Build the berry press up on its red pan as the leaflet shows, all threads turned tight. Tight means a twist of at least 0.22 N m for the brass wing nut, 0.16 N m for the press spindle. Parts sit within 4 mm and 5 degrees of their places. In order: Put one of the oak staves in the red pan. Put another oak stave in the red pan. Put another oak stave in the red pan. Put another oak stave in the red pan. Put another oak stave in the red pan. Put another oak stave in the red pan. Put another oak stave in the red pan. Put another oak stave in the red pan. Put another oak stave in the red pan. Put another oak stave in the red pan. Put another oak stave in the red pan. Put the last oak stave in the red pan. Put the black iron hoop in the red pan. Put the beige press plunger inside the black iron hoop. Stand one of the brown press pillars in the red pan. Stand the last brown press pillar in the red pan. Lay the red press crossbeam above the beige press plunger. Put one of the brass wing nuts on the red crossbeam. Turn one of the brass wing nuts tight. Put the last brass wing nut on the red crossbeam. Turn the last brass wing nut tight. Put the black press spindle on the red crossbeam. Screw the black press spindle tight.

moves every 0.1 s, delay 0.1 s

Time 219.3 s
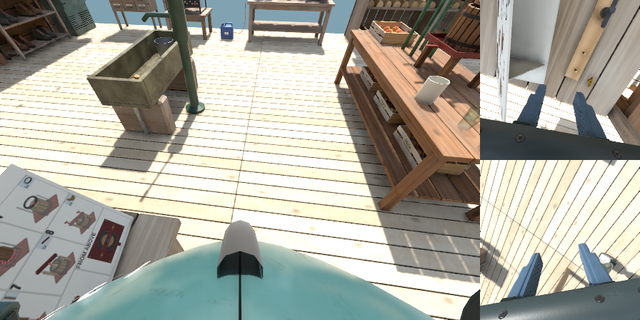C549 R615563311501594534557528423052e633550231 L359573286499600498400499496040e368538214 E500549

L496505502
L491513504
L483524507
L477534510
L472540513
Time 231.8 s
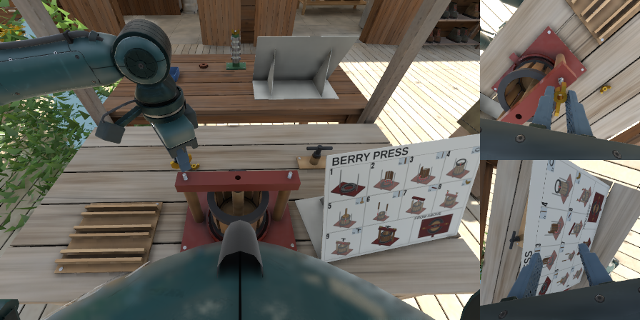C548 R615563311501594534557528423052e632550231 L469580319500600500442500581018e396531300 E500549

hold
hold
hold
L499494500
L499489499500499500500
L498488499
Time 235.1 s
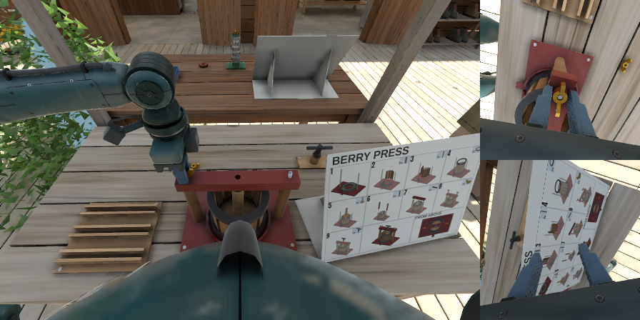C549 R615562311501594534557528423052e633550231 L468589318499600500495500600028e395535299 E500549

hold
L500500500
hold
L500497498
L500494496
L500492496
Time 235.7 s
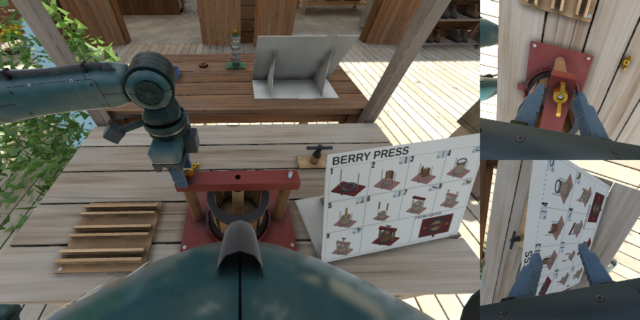C549 R615562311501594534557528423052e633550231 L468589318499600500497500600044e395535299 E500549

L501493496
L508496495
L516499493
L516500489
L511500486
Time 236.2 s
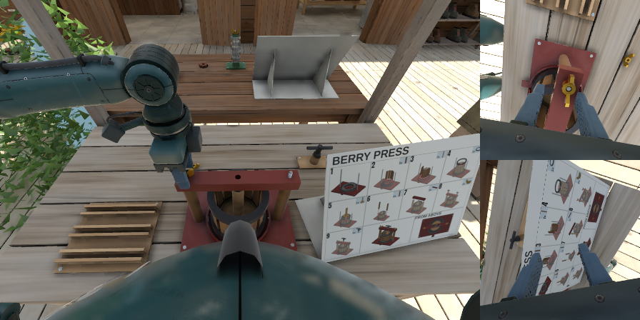C548 R615562311501594534557528423052e633550231 L471586315499600500497500600044e398534301 E500549

L502500484
L495500482
L487500485
L481500491
L478500498
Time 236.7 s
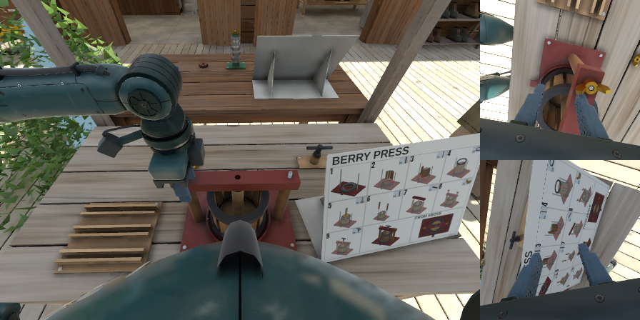C549 R615562311500594534557528423052e633550231 L471586308500600500497500600044e396534300 E500549

L478500504
L482501511
L489501515e493496494
L498500517e503495502
L505500518e508498507
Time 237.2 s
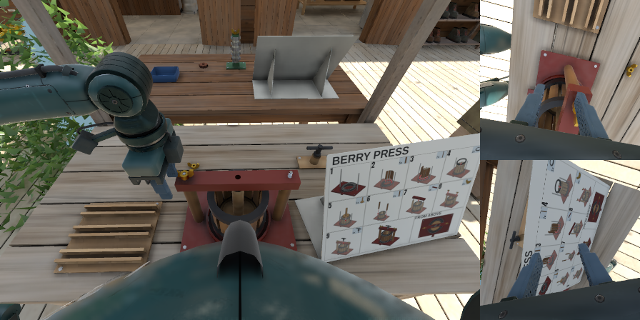C548 R615562311501594534557528423052e633550231 L462586310500600499497501600044e389534294 E500549

L513500515e514501512
L519500510
L522500503
L522500495
L518500488
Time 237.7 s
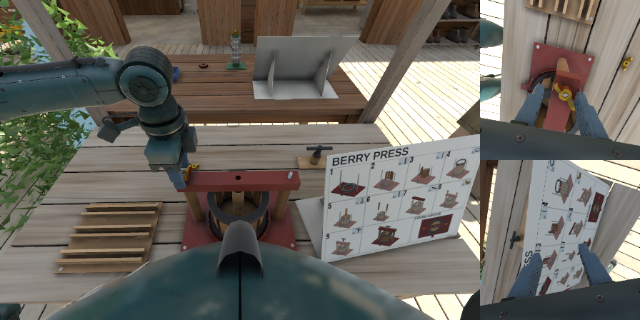C549 R615562311501594534557528423052e633550231 L469587316499600500496500600044e396534299 E500549

L511500485
L502500483
L495500482
L487500486
L480501491
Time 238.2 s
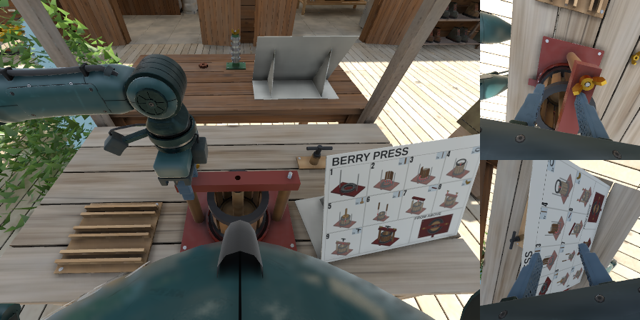C549 R615563311501594534557528423052e633550231 L473587309499600500497500600044e398534301 E500549

L477501498
L478500504
L483500511
L489500515
L498500517
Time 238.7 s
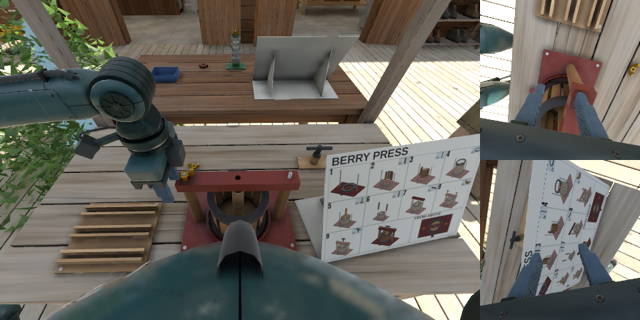C548 R615562311501594534557528423052e633550231 L463587309500600500497500600044e389535294 E500549

L506500518
L514500515e514495512
L519500509
L522500502
L523500496
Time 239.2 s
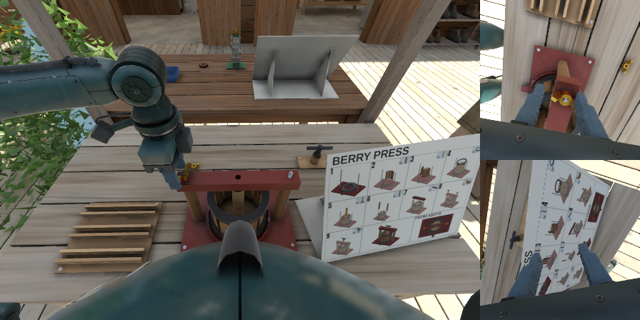C549 R615562311501594534557528423052e633550231 L467587316499600499497501600044e394534298 E500549

L518500489
L510500484
L501500483
L494500483
L486500486
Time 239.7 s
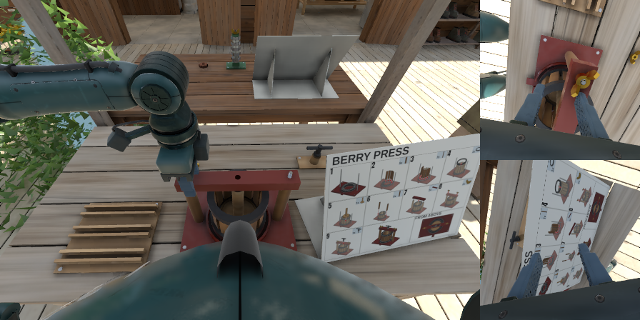C549 R615562311501594534557528423052e633550231 L474587311499600500497500600045e399534302 E500549

L480500491
L478500498
L478500504
L483500511
L489500516
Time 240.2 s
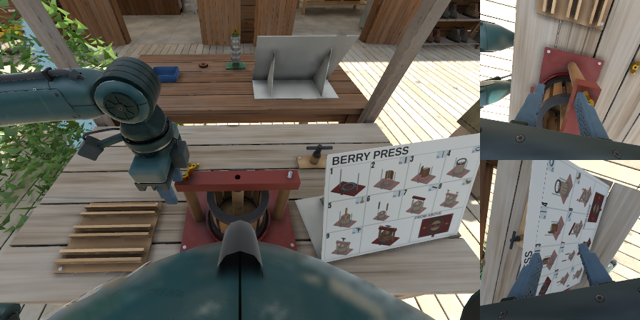C548 R615562311500594534557528423052e633550231 L465587308500600500497500600044e390534295 E500549

L498500518
L506500517
L514500514
L520500509
L522500502
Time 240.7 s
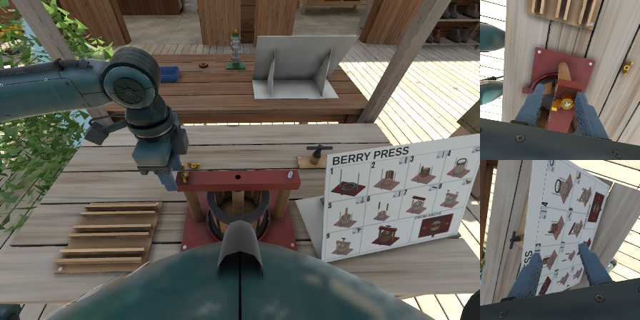C548 R615562311501594534557528423052e633550231 L465587315499600499497501600044e392535297 E500549

L522500495e516496512
L517500488
L510500484
L501500483
L493500483
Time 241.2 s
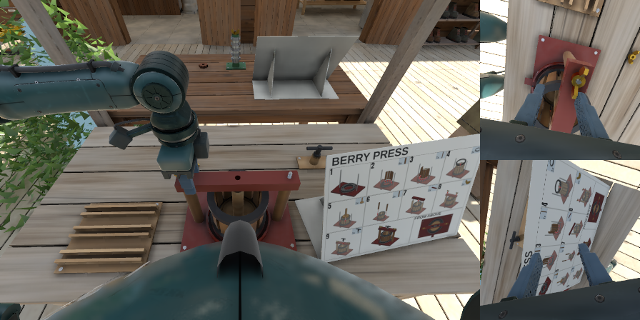C549 R615562311501594534557528423052e633550231 L474587312499600500497500600045e399534302 E500549

L485500486
L480500491
L478500499
L478500505
L483500511
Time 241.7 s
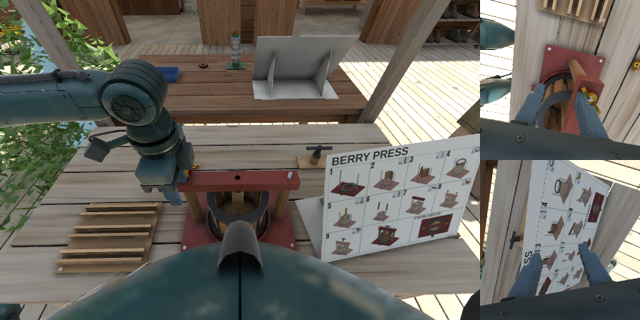C548 R615562311500594534557528423052e633550231 L467587307500600500497500600044e392535297 E500549

L490500516
L499500518
L506500518
L514500514
L518500509501498500500
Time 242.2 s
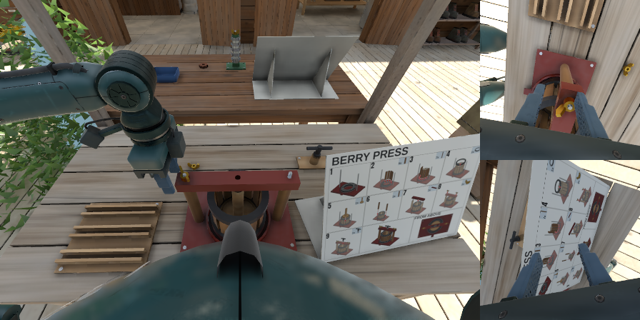C548 R615562311501594534557528423052e633550231 L463587314500600499497501600044e391535295 E500549

L514500505501486500500e512496509
L507499504501472500500e505495504
L502499503500465500500
L500500502500465500500
L499501502500465500500
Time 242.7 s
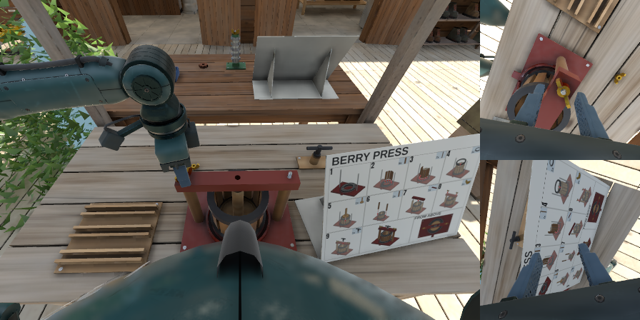C548 R615562311501594534557528423052e633550231 L468587317499600500464500593044e396534299 E500549

L499500502500467500500
L499500501500479499500
L500500500500492500500
L500500500
hold
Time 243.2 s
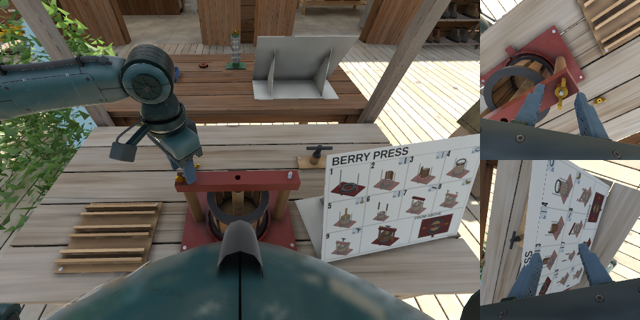C548 R615562311501594534557528423052e633550231 L468587318499600500427500568044e395534299 E500549

L500500500500498500500
L499500500500486500500
L498500501500475499500
L499500501500480499500
L500500500500492500500
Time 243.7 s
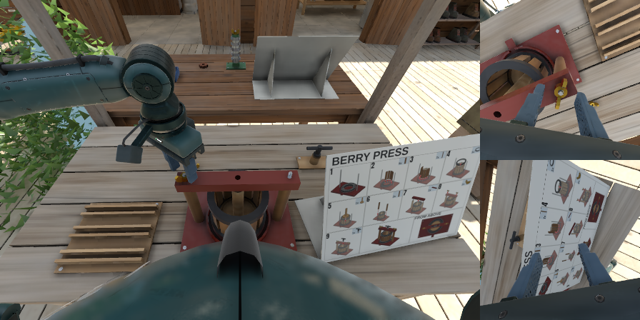C549 R615562311501594534557528423052e633550231 L468587318499600500415499553044e395534299 E500549

hold
hold
L500502500500503500500e500498500
L500504500500505500500e500499500
L500506500500508500500e500502500
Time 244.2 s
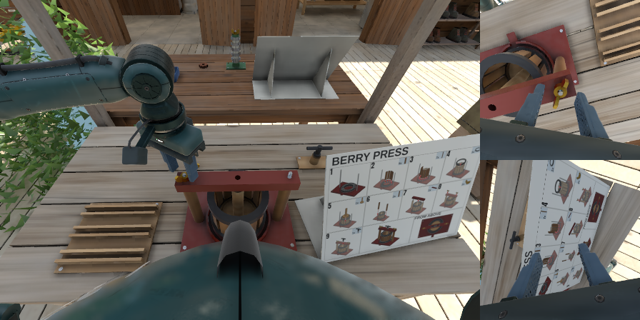C549 R615562311501594534557528423052e633550231 L468587318499600500412499548044e395534299 E500549

L500508500500511500500e500503500
L500507500500510500500
L499504500500506500460
L500502500500503500460
L500501500500501500462
